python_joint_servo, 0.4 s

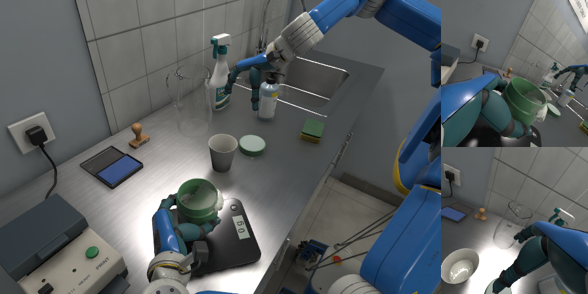R joints 111 20 -86 88 -109 74 -68, 552 191 1092, 5 25 -97, 98 -19 0, 96, tips 15 -9 124, 21 101 126, 4 103 125. L joints 1 48 40 74 111 -96 4, 433 504 1014, -1 -94 -34, -100 1 0, 71, tips 14 -4 124, 22 -89 126, 5 -90 125. Torso joints 616. Camera 208 754 1461, 45 -62 -64, -79 -61 5
right.servo_j([1.933, 0.357, -1.492, 1.539, -1.901, 1.292, -1.178])
right.gripper.move(0.096)
right.move_thumb(0.015, -0.009, 0.124)
right.move_index(0.021, 0.101, 0.126)
right.move_middle(0.004, 0.103, 0.125)
left.servo_j([0.022, 0.839, 0.705, 1.299, 1.934, -1.680, 0.067])
left.gripper.move(0.071)
left.move_thumb(0.014, -0.004, 0.124)
left.move_index(0.022, -0.089, 0.126)
left.move_middle(0.005, -0.090, 0.125)
torso.move(0.616)

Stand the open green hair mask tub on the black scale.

right.servo_j([1.933, 0.359, -1.492, 1.541, -1.902, 1.293, -1.177])
right.move_index(0.021, 0.102, 0.125)
left.servo_j([0.019, 0.818, 0.688, 1.214, 1.909, -1.697, -0.036])
left.gripper.move(0.056)
left.move_thumb(0.019, -0.060, 0.108)
left.move_index(0.020, -0.052, 0.119)
left.move_middle(0.005, -0.068, 0.121)
